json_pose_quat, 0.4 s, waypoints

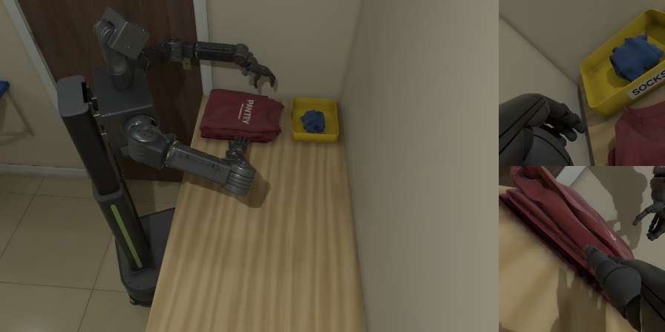R 430 -20 15, 13 26 -96, 43 85 30, 25, tips 47 87 62, 22 121 81, 4 129 86, -15 122 82, -33 104 70. L 662 253 139, 7 -2 -100, -97 22 -7, 61, tips 13 -2 104, 18 -76 106, 3 -76 105, -11 -77 103, -23 -78 91. Base. Camera 86 -1098 1265, 23 61 -76, 94 -34 1
{"right": {"position": [0.430, -0.020, 0.015], "rotation": [0.034, 0.229, 0.962, 0.145], "gripper": 0.025, "thumb": [0.047, 0.087, 0.062], "index": [0.022, 0.121, 0.081], "middle": [0.004, 0.129, 0.086], "ring": [-0.015, 0.122, 0.082], "little": [-0.033, 0.104, 0.070]}, "left": {"position": [0.662, 0.253, 0.139], "rotation": [0.022, -0.625, 0.780, -0.027], "gripper": 0.061, "thumb": [0.013, -0.002, 0.104], "index": [0.018, -0.076, 0.106], "middle": [0.003, -0.076, 0.105], "ring": [-0.011, -0.077, 0.103], "little": [-0.023, -0.078, 0.091]}, "base": [0.000, 0.000, 0.000]}

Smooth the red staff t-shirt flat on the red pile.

{"right": {"position": [0.480, -0.043, 0.016], "middle": [0.003, 0.129, 0.086], "little": [-0.034, 0.104, 0.070]}, "left": {"gripper": 0.062, "thumb": [0.013, -0.003, 0.104], "ring": [-0.011, -0.076, 0.103]}}
